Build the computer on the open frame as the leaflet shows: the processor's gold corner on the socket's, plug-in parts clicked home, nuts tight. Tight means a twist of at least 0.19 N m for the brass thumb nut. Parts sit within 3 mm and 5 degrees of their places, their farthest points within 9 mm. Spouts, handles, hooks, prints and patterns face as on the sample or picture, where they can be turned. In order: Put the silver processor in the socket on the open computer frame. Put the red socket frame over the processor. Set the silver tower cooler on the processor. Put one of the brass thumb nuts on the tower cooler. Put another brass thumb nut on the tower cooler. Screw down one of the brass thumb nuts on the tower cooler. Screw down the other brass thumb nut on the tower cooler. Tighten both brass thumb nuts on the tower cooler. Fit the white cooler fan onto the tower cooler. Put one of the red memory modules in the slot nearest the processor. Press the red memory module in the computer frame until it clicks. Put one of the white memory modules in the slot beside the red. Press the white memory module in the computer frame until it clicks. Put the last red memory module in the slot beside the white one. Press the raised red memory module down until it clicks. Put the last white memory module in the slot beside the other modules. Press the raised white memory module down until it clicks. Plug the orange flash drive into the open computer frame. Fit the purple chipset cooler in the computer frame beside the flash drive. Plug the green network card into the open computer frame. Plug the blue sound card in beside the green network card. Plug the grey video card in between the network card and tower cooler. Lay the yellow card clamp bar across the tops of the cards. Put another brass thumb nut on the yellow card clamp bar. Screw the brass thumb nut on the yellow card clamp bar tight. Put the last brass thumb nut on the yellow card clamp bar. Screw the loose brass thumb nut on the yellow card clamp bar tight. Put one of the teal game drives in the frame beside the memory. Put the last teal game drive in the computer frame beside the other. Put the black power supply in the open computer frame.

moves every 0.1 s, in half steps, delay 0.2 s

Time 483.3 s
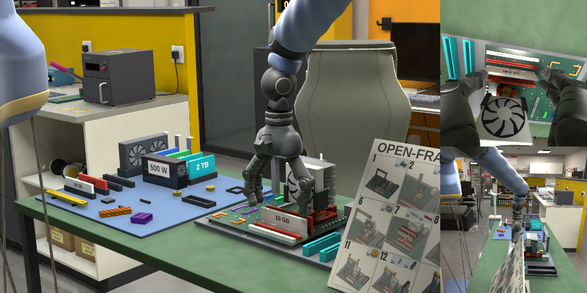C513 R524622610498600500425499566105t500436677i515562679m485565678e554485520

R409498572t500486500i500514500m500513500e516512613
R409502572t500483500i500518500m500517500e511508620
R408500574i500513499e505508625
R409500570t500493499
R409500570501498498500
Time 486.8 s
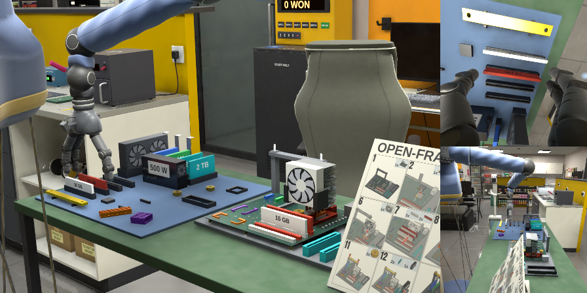C513 R400631714500600501423500564142t500417677i515581678m485581678e487502670

R497510498
R496504499
hold
hold
Rt500505500i500495500m500497500
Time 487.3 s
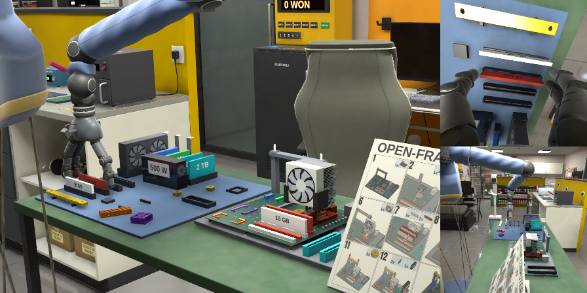C513 R400634714500600501423499564142t500417677i515581678m485581678e487504670

Rt500511500i500489500m500489500
Rt500509502i500493502m500494502
Rt500520503i500486503m500486503
Rt500533502i500478503m500477503
Rt500536501i500476502m500473502
Rt500537499i500481499m500469501
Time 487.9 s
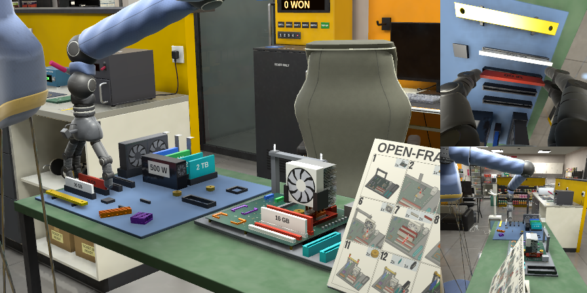C513 R400634714500600501423500564126t500424678i515571680m485575680e487504670

R493492502t500538498i500487498m500465500
R493486502t500533499i500496499m500469501
R492478504t500524500i500505500m500474502
R492468504t500517501i500512501m500479502e504482501
R492460504t500510501i500516500m500484502e507474500
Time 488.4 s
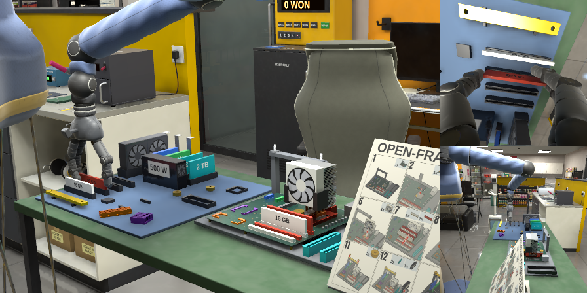C513 R401633713501600500423501564109t500430678i515544680m485578678e487503670

R494458501t500504500i500516499m500488501e511472498
R498472499t500502500i500513498m500489501e510486497
R500488497t500501500i500509498m500491501
Rt500502500i500506499m500493501
Rt500502501i500504500
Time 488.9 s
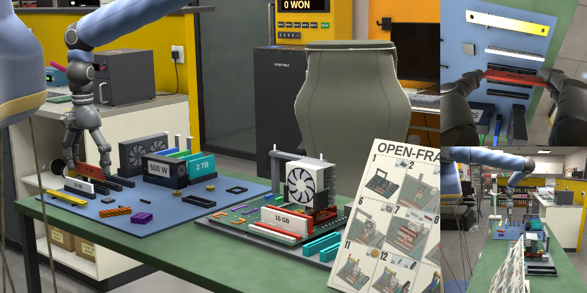C513 R399626714500600501423499564121t500427677i515563680m485577677e488497670

R501498496t500501501i500503500m500495502
R517494477t500505501i500499500m500491502
R539490457t500512501i500494500m500487502
R561486438500502500500t500523501i500486501m500479502
R574484426t500534500i500478501m500469502e581486443
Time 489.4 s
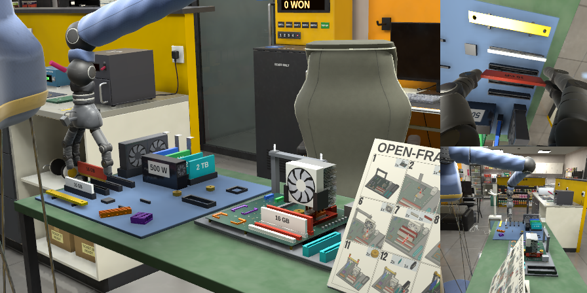C513 R401625712500600501423499564125t500425677i515570679m485576678e490497669

R578484421t500530501i500483501m500469502e582480439
R579484419t500524500i500492500m500471502
R578486418t500515501i500504500m500475503
R580486418t500508501i500511500m500480503
R579486419496502499500t500505500i500513499m500482502e576482420
